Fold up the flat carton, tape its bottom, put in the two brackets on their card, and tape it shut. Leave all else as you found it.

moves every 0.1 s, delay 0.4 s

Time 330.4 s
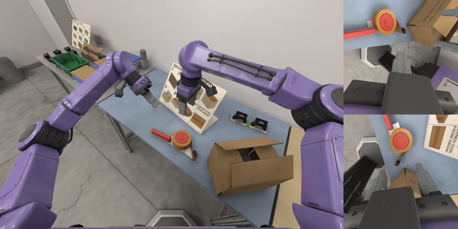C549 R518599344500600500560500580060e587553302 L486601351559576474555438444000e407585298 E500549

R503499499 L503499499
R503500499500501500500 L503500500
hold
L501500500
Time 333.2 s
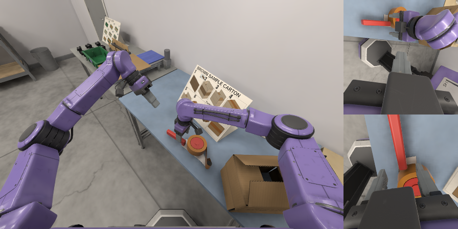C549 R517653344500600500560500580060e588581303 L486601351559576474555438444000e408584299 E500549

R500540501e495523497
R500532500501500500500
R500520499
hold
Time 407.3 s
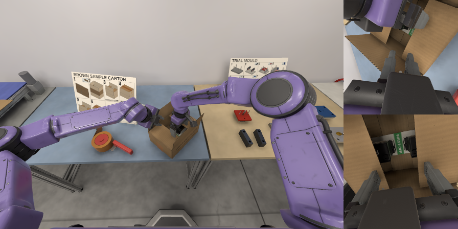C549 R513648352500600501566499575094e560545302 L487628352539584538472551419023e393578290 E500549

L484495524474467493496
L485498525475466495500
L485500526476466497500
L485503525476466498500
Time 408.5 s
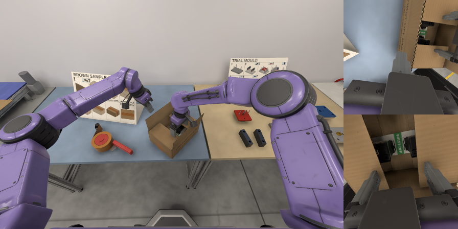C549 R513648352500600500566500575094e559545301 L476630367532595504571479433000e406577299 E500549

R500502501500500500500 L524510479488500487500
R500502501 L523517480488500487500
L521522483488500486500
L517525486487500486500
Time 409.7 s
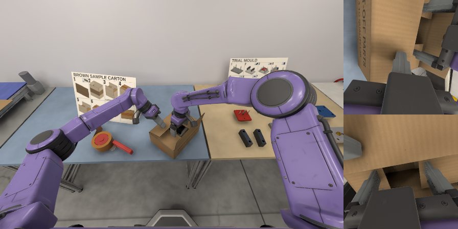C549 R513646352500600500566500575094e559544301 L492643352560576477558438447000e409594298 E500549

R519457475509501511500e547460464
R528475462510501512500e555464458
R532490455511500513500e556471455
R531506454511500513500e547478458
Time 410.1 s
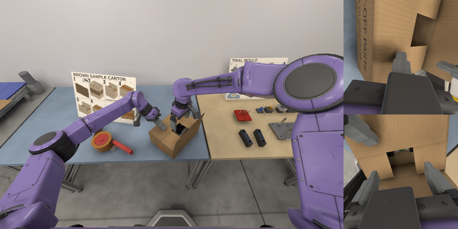C549 R513626351494600506566499575094e566531294 L492645352561576477557438447000e409595298 E500549

R526519458510500512500e532485467
R514536474508500511500
R500547491506500508500
R487535509502500504500
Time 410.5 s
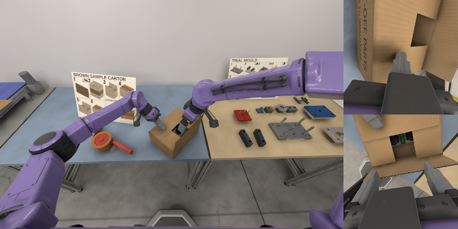C549 R523621337480596520567499574094e584520279 L492645352561576477558438447000e409595298 E500549

R478514519499500499500
R476499523497501497500
R476497522496500496500
R477500522496500496500
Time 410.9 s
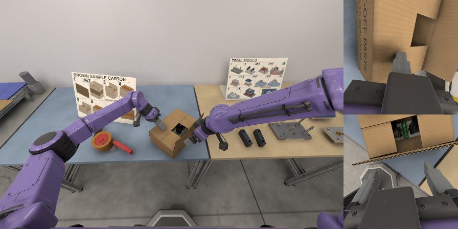C549 R525634332470591528567500574094e581519280 L492646352561576477558438447000e409595298 E500549

R476505522496500496500
R477511522496501496500
R478517521496501495500 L499504501
R480521518496501496500
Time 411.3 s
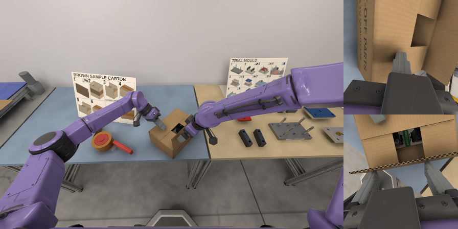C549 R517634340475594523567500575094e577524286 L492646352560576477558438447000e409595298 E500549

R483525516497501496500
R487526512497501496500e480523517
R491525509497501496500
R495519506498501497500
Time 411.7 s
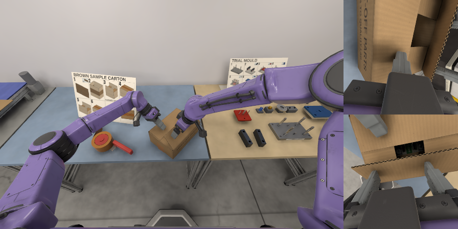C549 R511638345480596518567500575094e570531293 L492646352560577477558438447000e409595298 E500549

R497513504
R499508502
hold
hold
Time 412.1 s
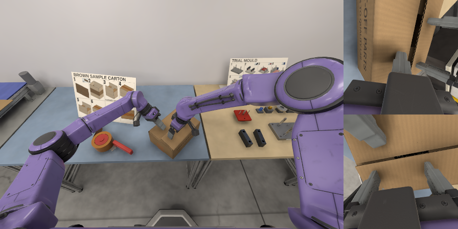C549 R508646348484598514567500574094e565538298 L492646353560577477558438447000e409595298 E500549

R501494500 L498492502
R503481498 L496479504
R508466494 L491464508
R513455489 L486455512
R516448486 L485448513
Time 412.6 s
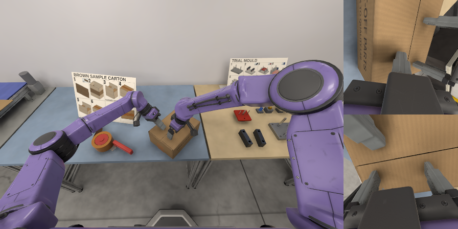C549 R508646348485598514567500574094e565538299 L492646353560576478558439447000e409595298 E500549

R515445487499502499483e525472474 L485448513
R510445497494512497500e510479480 L490462509
R503449510489522494469e487489491
R493464529487530491500e462505508 L498495502
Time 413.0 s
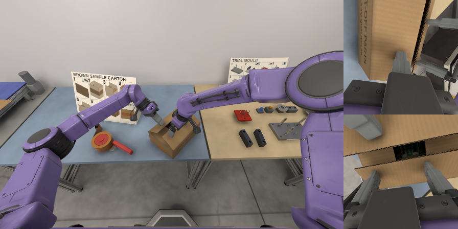C549 R511635345485598514567500574094e571529291 L489633355560576477558438447000e408588298 E500549

R486480541487531490500
R487493534491522492500
R492498519495511496500
hold
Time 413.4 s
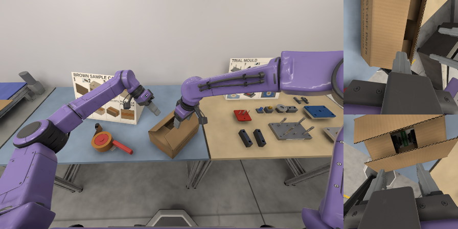C549 R513615347492599508581502558061e568524288 L485621358560577478558439447000e407583300 E500549

R501499500500501500500
hold
R500500500
B500500503
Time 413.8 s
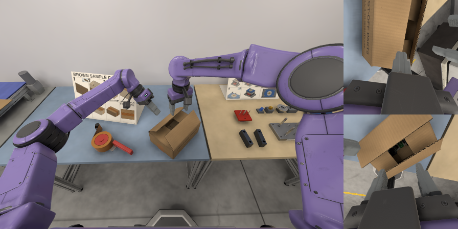C549 R511614355500600500591500542061e559530292 L486622358560576477558438447000e408583299 E500549

B501500512
B502500525
B503500538
R497500500 L497500500 B504500549
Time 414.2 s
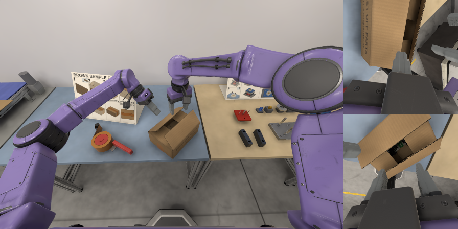C549 R510613356500600500591500541061e558530293 L485621358560577477558439447000e407583299 E500549

B505500558
L497500500 B505500566
R499500500 B505500572
B506500575
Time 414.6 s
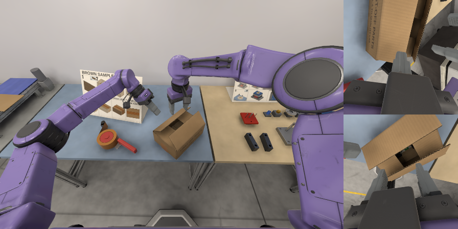C549 R510613356500600500591500541061e556530294 L485621358560577477558439447000e405583298 E500549

R499499498 B506500576
B506500575
B506500571
L500500500 B506500565
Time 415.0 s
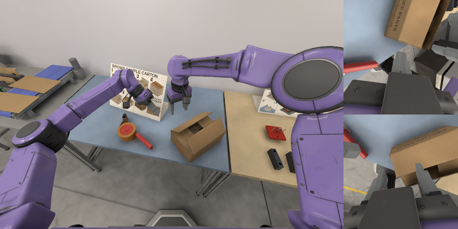C549 R510614355500600500591500541061e556530294 L485621358560577477558438447000e405583296 E500549

B505500558
B504500548
R502500500 B503500536
L502499499 B502500524
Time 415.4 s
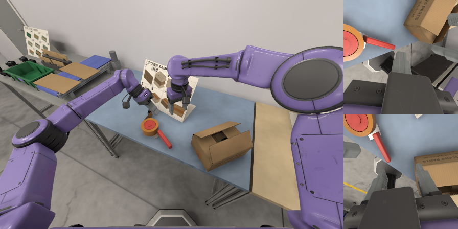C549 R510614355500600500591500541061e556530294 L485621358560576477558438447000e406583297 E500549

R503500500 B501500511
L503500500
L503500500
hold
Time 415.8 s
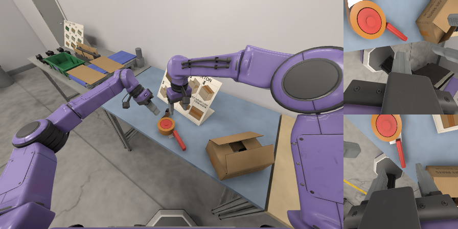C549 R510614355500600500591500541061e558530293 L485621358560576477558438447000e407583299 E500549

hold
hold
R501518498
R504536497
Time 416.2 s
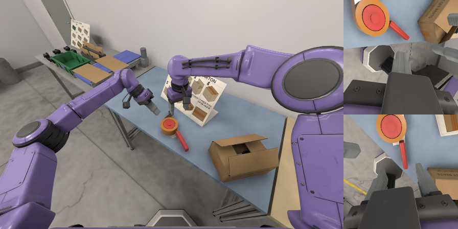C549 R510614356500600500591500541061e558530293 L485621358560577477558439447000e407583299 E500549

R504552497
R502556499
R501557499
R500557499
